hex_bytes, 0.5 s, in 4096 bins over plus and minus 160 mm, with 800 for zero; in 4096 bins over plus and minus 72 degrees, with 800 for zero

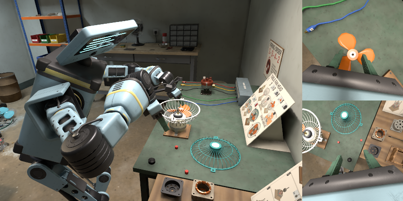R 29 428 691, 40 91 12, 28 1 -96, 66. L 168 591 1213, 44 88 19, 39 0 -92, 55. Base. Camera 1467, -2 43 90, 100 4 0

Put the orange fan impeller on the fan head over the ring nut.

7FC80B7F780A8067FB66D7A981E8AD80480E7F27FB800800800
